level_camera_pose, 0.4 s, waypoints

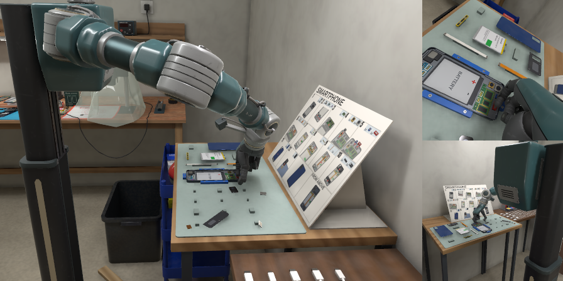R 92 443 908, -14 98 -14, -1 14 99, 36, tips 15 10 114, 16 79 112, 6 43 74, -10 40 66, -21 39 60. Base. Camera 1306, 1 33 94, 100 -2 0
R523611477486598486499514599036t500500500i500500500m500500500r500500500l500500500 B500500500

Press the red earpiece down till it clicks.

R523609476486598483499517599023t502512492i501492496m500500499r500500499
